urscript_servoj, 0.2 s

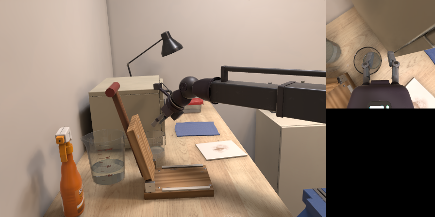R joints 45 165 183 11 -46 164, 750 -662 123, 59 -39 -71, -56 -83 0, 32. Torso joints 642. Camera 722 331 434, 0 -97 -25, -100 1 -5
servoj([0.7852, 0.165, 0.183, 0.1879, -0.8051, 2.8687])
rq_move(139)
set_torso([0.642])

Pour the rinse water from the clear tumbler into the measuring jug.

servoj([0.7853, 0.165, 0.183, 0.1874, -0.8069, 2.8691])
set_torso([0.614])
